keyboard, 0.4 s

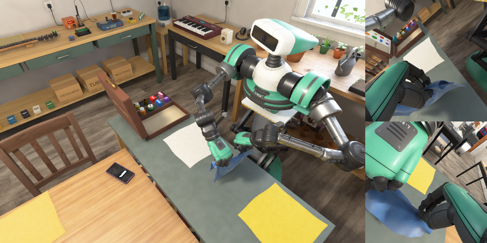R 138 778 567, -1 100 0, 62 0 -78, 0, tips 19 39 124, 24 51 125, 6 42 123, -10 43 56, -22 42 51. L 245 793 649, 0 100 1, 62 1 -78, 0, tips 19 -41 122, 23 -55 124, 5 -45 125, -10 -43 56, -22 -42 51. Base. Camera 1717, -3 68 73, 100 4 0

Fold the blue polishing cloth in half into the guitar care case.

R> r11 L> r10
